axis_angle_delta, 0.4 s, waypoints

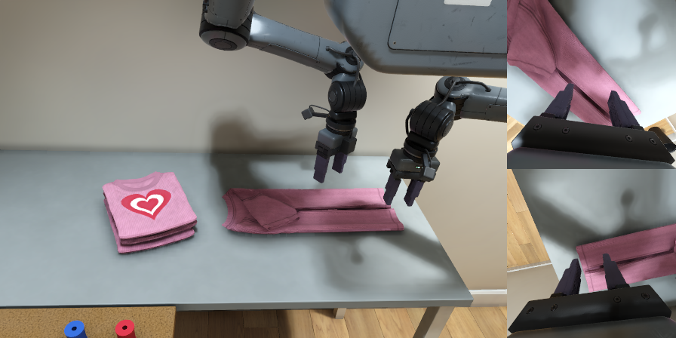R 212 -133 877, -1 7 -100, -1 100 7, 42. L 314 14 879, -2 3 -100, 63 -78 -4, 65. Base. Camera -527 294 1476, 81 -9 -57, -6 -100 6

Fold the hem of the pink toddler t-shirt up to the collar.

right position: 0.0 0.0 0.0
left position: 1.1 -5.8 0.0; rotation: 0.05 0.02 -1.00 14.8; gripper: 5.6
base: 0.0 0.0 0.0
